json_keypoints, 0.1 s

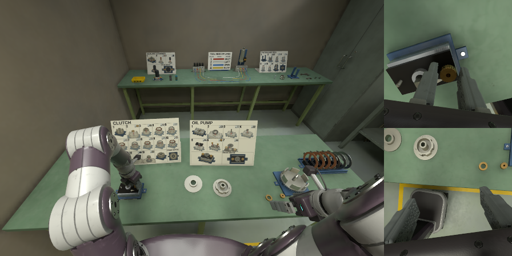R 249 -324 1135, 39 18 -90, 32 -95 -5, 94. L 394 319 927, 0 -1 -100, -40 -92 1, 32. Base. Camera 25 3 1666, 75 3 -66, 3 -100 0
{"right": {"points": [201.5, -346.0, 1242.7, 230.8, -270.2, 1137.6, 266.9, -378.1, 1131.6]}, "left": {"points": [394.6, 320.3, 1046.7, 384.0, 295.2, 927.0, 404.8, 342.8, 926.5]}, "base": [0.0, 0.0, 0.000]}

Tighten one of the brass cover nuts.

{"right": {"points": [201.6, -345.8, 1242.7, 230.9, -270.1, 1137.6, 267.0, -378.1, 1131.6]}, "left": {"points": [395.2, 319.6, 1047.0, 394.3, 301.6, 927.1, 394.1, 336.4, 926.9]}, "base": [0.0, 0.2, 0.000]}
